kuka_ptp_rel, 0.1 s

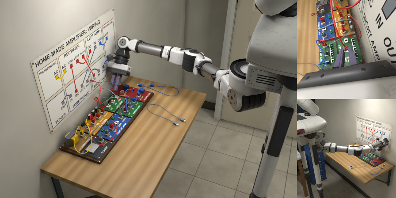R joints 47 81 -80 47 117 -91 -89, 870 -127 97, 0 65 -76, 100 0 0, 13. Torso joints 679. Base. Camera 150 935 959, 36 -72 -59, -90 -43 -3

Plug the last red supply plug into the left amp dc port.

PTP_REL {A1 0.04, A2 -0.63, A3 -0.29, A4 1.62, A5 -0.08, A6 1.18, A7 1.05}
GRIP(0.0)
